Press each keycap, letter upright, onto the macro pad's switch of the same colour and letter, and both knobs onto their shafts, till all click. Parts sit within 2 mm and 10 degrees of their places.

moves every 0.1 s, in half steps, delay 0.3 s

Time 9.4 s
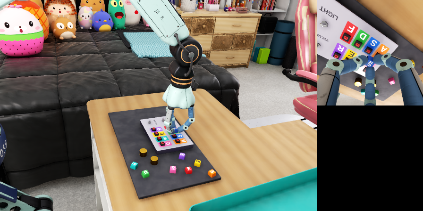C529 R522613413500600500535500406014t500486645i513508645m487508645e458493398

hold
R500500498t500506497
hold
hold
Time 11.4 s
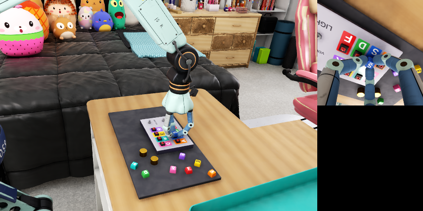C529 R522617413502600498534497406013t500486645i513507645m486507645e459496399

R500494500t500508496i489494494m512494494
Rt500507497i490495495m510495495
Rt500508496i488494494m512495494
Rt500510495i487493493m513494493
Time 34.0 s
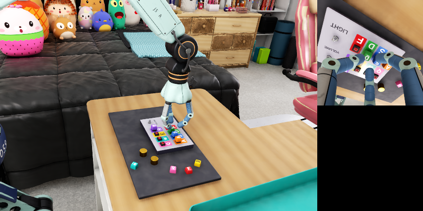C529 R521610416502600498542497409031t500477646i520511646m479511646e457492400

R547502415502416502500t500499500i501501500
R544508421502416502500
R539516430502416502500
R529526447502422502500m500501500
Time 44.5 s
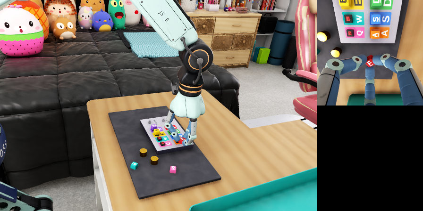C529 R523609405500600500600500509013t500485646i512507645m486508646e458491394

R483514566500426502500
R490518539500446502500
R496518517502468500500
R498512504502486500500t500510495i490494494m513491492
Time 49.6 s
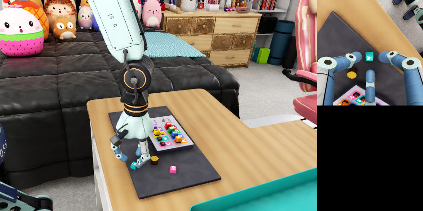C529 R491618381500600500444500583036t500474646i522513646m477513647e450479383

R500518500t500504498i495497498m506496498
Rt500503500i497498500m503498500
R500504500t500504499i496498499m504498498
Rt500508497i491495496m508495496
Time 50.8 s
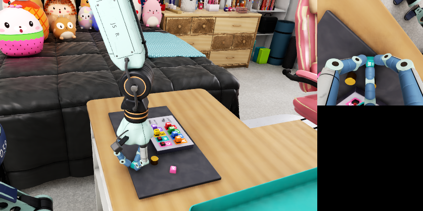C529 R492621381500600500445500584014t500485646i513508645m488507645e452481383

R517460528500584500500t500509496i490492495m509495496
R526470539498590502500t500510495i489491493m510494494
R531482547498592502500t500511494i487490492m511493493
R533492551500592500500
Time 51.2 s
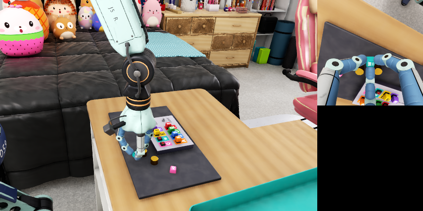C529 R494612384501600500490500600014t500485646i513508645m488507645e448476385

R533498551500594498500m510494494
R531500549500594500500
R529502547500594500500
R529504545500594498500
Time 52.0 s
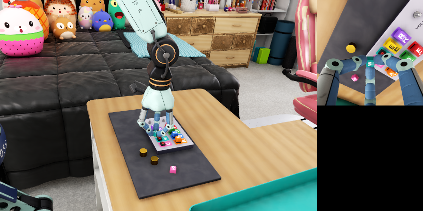C529 R507610405500600500596500527013t500485645i514508645m489507644e451482394

R505512506500534500500
R500508502500516498500t500509496i489491493m507496496
Rt500507497i491493495m505497498
R500500500
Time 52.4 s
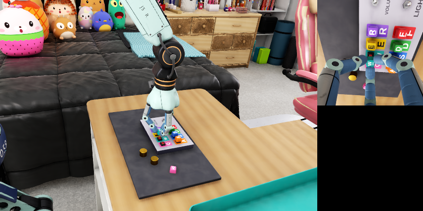C529 R509613409499600500599501484013t500485645i514508645m489507644e454486396

hold
hold
R500502498502498502500
R500504498504498504500
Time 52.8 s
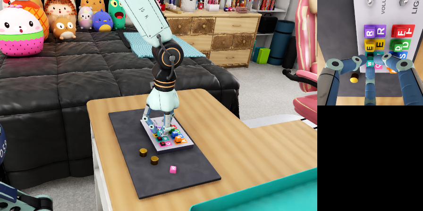C529 R509613409500600500598500482014t500485646i514508645m488507645e454486396

R502508498
R502512498
R500512500
R498514500
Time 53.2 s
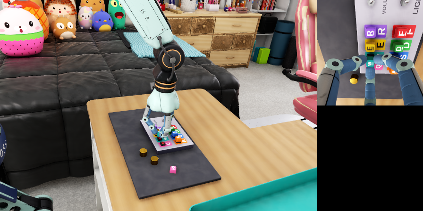C529 R510614409499600502599501483014t500485646i514508645m488507645e455487396

R498516500
R500518500t500508496i491492494m507496496
R500522500t500510496i490491494m508495496
R498524500t500511495i488490493m509495496
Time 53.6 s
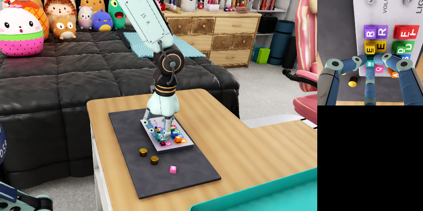C529 R510617409499600502599501483014t500485646i514508645m488507645e455488396

R498522500i487492493m511494494
hold
R500510500
R500500500
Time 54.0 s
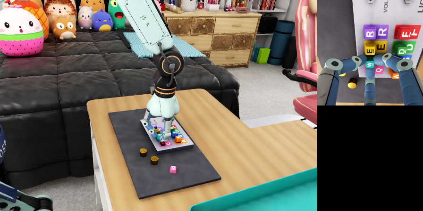C529 R510618409499600502599501483013t500485645i513508644m489506644e456489396

R500496502
R500494502
R500494500
hold
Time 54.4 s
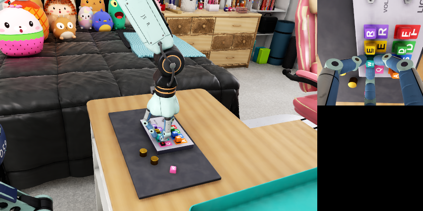C529 R510617409499600502599502483013t500485645i513509645m489507644e456489396

hold
Rt500505498i493495497m506496497
R500492502t500500499i499500500m500500499
R500482502t500498500i502501500m498501500
R500472498t500496500i504502500m496502500
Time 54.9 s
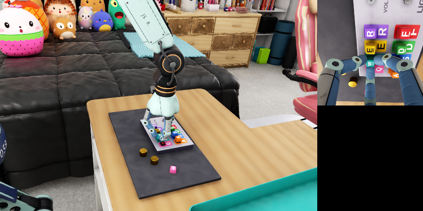C529 R510617409499600502599502483013t500485646i513509645m489507645e455488396

R506470479t500491500i508504500m492505501
R514474456500498500500t500492501i507503501m492505502
R521484431t500494501i506502501m493504502
R527494413498498500500
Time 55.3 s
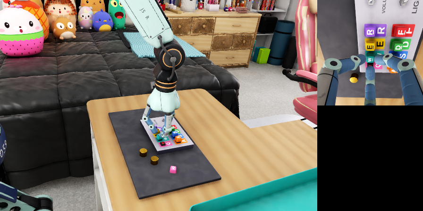C529 R510611407499600502599501483022t500480646i516511645m485509645e454485395

R528504407498496500500m497501501
R527512413498496498500
R521526433
R514536456498498498500
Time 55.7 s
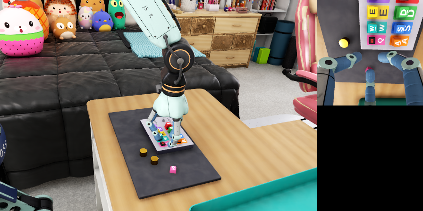C529 R515610390499600501599501485035t500474647i522513646m478513647e455486386

R508534477
R503524492
R500512498
hold
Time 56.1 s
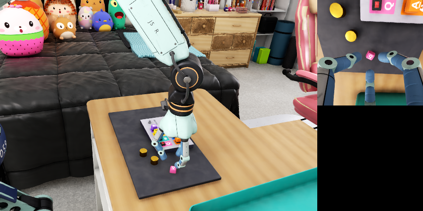C529 R519616379500600500599500487036t500474647i522513646m478513647e459491381

hold
hold
R500514500t500512500i491495501m510494500
R502526502500498500500
R502526502t500502499i498499499m504498499
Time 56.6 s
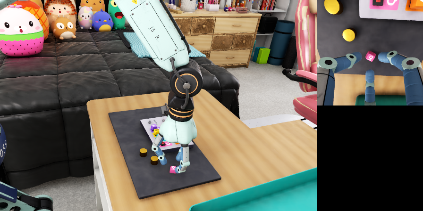C529 R519618379500600500599500487036t500474647i522513646m478513647e460492381

R500518500t500507497i491495496m510495496
R498510500t500504499i496497498m504498498
Rt500509497i490494496m509495496
Rt500512495i485491492m514492492
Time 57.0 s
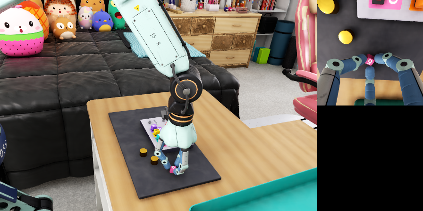C529 R519622379500600500599500488019t500482646i516509646m485508646e462495381

Rt500513494i483490491m516491491
Ri483491491
Rm516492491
R500494500500498500500
R500484500500492500500
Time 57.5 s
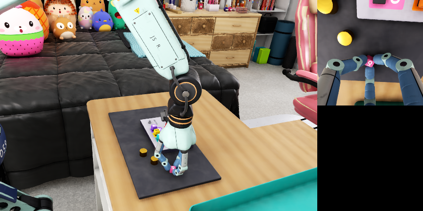C529 R519623379500600500599500488013t500486646i514507646m487506646e462495381

R500470502500474500500
R499458506500452500500
R496454517500432500500
R491458527500416502500
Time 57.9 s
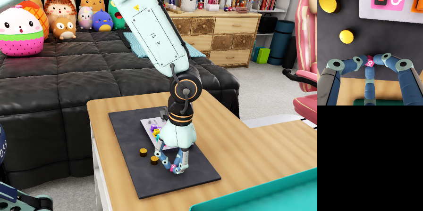C529 R519619379500600500600500497013t500486646i514508646m488507646e461493381

R488470539500408502500
R487480548502404500500
R485492552502406500500
R483498552500406500500i483492490m516493491
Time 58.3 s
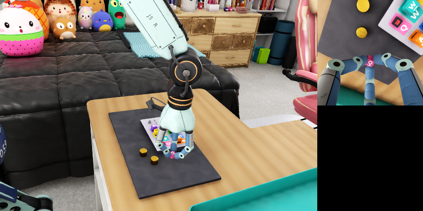C529 R517610385500600500584500554013t500486646i514508646m488507646e456487384

R485502550500404502500
R487506546500406502500
R488512537502414500500
R489516531502424500500
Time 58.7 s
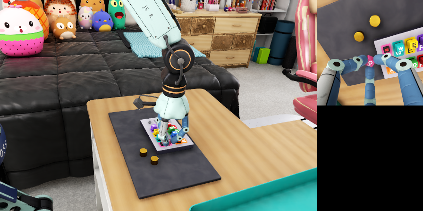C529 R514609396500600500528500596013t500486646i514508646m488507646e454485390

R494516517500444500500
R499512506500466500500
R500506500500484500500
R500502500
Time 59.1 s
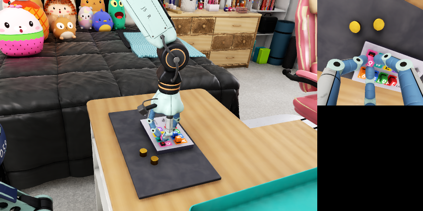C529 R512612402500600500473500596013t500486646i514508646m488507646e454486393

Ri482492490m517494491
hold
hold
R500502500502506502500
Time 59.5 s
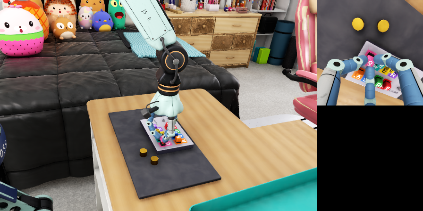C529 R512613402500600500466500594013t500487646i514508646m488507646e455486393

R500504500504512504500
R500508500
R500512500
R500514500
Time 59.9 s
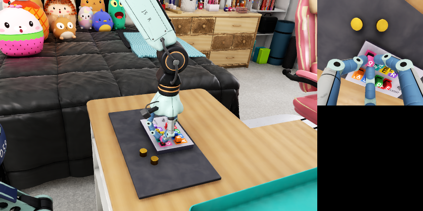C529 R512614403499600501470499595013t500487646i513508646m488508646e455487393

R500514500
R500514500
R500518500m516494492
R500524500
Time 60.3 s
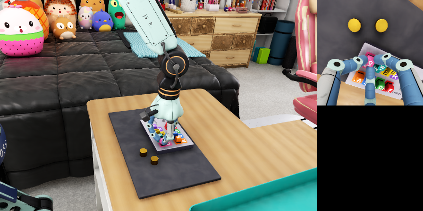C529 R512616402499600502471498596013t500487646i514508646m488508646e456489393

R500526500i484490491m515491491
R498524502
R498522502
R498512502
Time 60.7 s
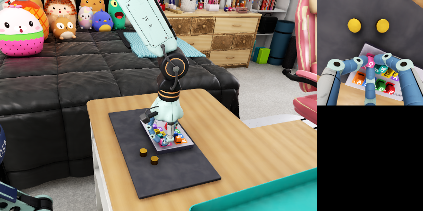C529 R512617402499600502471498596013t500488645i514508646m488508645e457489393

R498504502
R498498502
R498496502
R500496502
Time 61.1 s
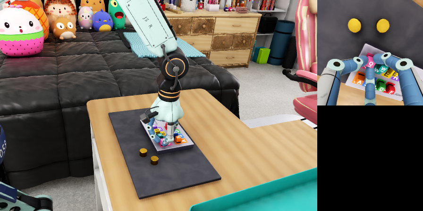C529 R512617402499600502471498596013t500487645i514506646m488507645e457489393

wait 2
R500496500t500506497i492496496m508496496
R500492500t500501500i499500500m500500501
R500484500t500498500i502501500m498501500
R498474498t500496500i503503500m497502500
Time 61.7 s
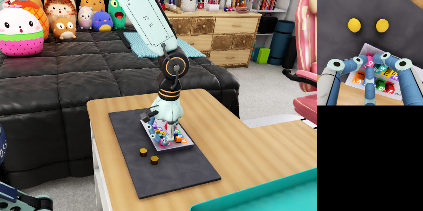C529 R512616402499600501471498596013t500487646i514506646m487507645e456489393

R492470485t500488500i509506500m491506500
R486472465500498500500t500488500i509507500m490506500
R478486444498496500500t500491501m492505501
R473500432498496498500i503503501
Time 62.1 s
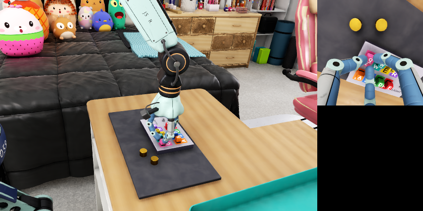C529 R512612402499600502471498596019t500483646i516507646m485508646e454485392

R478520444498496498500
R486534463498496500500t500499500
R492534481
R495524494500498500500
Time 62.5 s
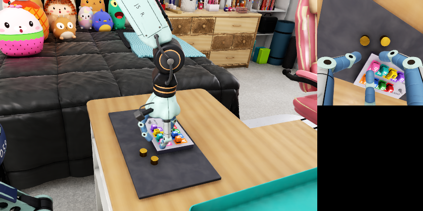C529 R506611389500600501468499595040t500472647i524514647m476514647e452482386

R500512498
R500504500
hold
hold
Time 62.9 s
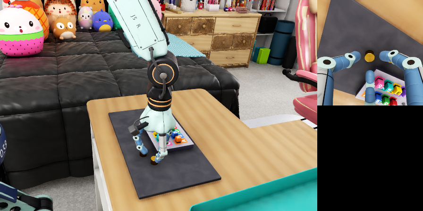C529 R505617386500600500467500594040t500472647i524514647m476514647e455484385

R502514500t500506500i494497500m506497500
R502526500t500512500i489494500m511494500
R502526500t500512500i489494500m511494500
R500518500t500505498i493496497m506496497
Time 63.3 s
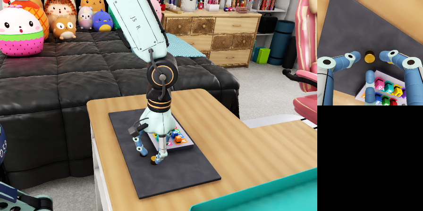C529 R506618386500600500467500594038t500473647i523513647m477513647e455485385

Rt500514493i481489489m518489489
Rt500521489i474485482m526485482
R500502500t500523487i472484480m529484480
Rt500522488i474484481m527485481
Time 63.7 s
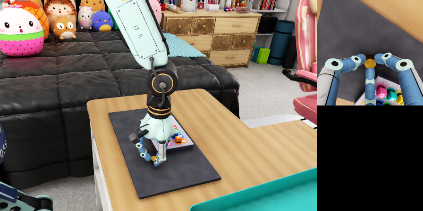C529 R506622386500600500467500594017t500483645i514508646m486508646e457488386

Rt500524485i470482477m530483477
R500500500t500527483i467481473m532481473
R500486500t500528482i466480471m534480472
R500468504500496500500t500526484i468481475m532481475
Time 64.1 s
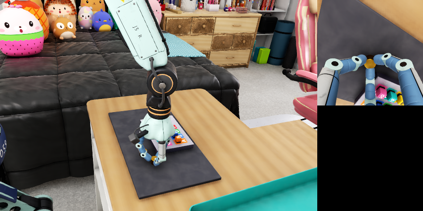C529 R506622386500600500467500594015t500485645i513508645m487508645e457488386

R499450524500490500500t500521488i475484482m525485482
R495440551500482500500t500520489i475485483m525485483
R491456589500472500500
R489478622500466500500
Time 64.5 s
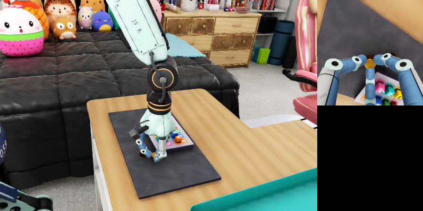C529 R506615388500600500464500593015t500485645i513508646m487508645e454484386

R488494634500464500500
R487500628500464500500
R487506610500466500500
R491508585502470502500
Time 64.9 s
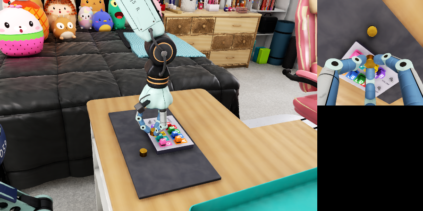C529 R503609412500600500443500582015t500484645i513508646m487508646e449481398

R495512553502478502500t500523487i472483479m528483479
R499516524502486500500t500520489i476484483m524485483
R499512508
hold
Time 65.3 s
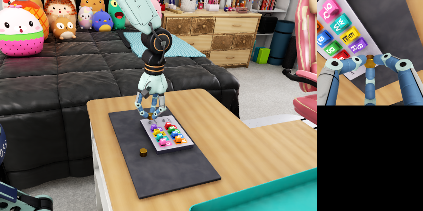C529 R501611431500600499426500567015t500484645i513508646m487508646e449484407

hold
hold
R498502500498500500500
R498506502496500500500
R498508502
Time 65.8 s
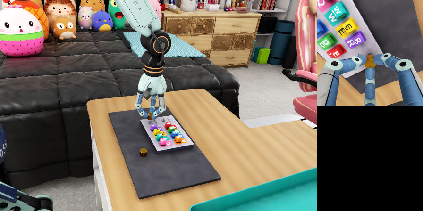C529 R501612432500600500424500565015t500484645i513507646m487508646e449485408

R500508502
R500512500
R500518500
R500524500t500522487i474484481m525484481
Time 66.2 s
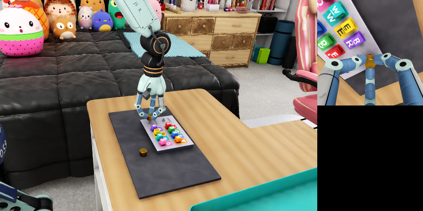C529 R501614432500600498424501565015t500484645i513507646m487508646e450486409

R500526500t500520489i476485483m524484483
R500528500t500522488i474484481m525483482
R498532500t500524485i469483476m530483477
R498532500t500527483i466481472m532481473
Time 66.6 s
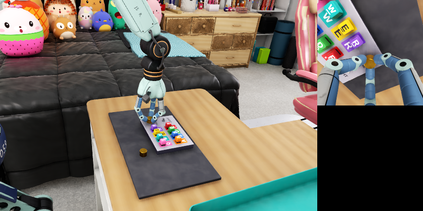C529 R501617432500600498424501565015t500484645i514507646m487508645e451488409

Rt500528482i465480471m533480472
R498520500
R498508498
R498498498
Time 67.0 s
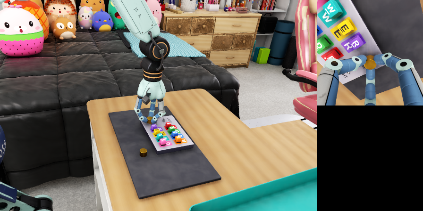C529 R501617433501600499424501565014t500485645i514508645m488508644e451489410

R498494498
R498494498
R498494498500500500500
hold
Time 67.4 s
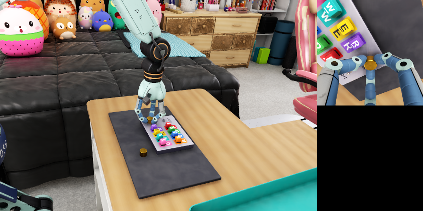C529 R501618433500600498424501565014t500485645i514508646m489507644e451489410

hold
Rt500522487i472484479m526485481
R500492500t500508497i489494495m510494495
R500480500t500499500i501500500m499500500
R500468496t500497500i502501500m498501500
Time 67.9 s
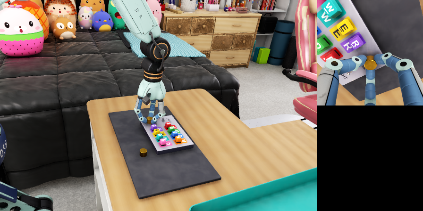C529 R501618432500600498424501565014t500484645i514508646m489507644e451489409

R498464476t500496499i503502499m496502499
R495466448t500491501i509506500m490506501
R491480414t500492501
R489492391502500502500t500494501m492504502
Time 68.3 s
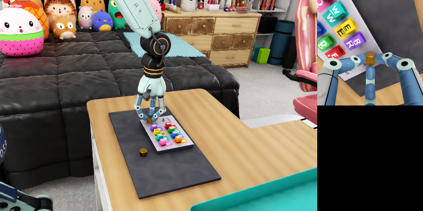C529 R501611429500600498424501565022t500480645i517509646m485509644e449485407

R488500385
R489506391t500498500
R491520412500500500500
R494532440
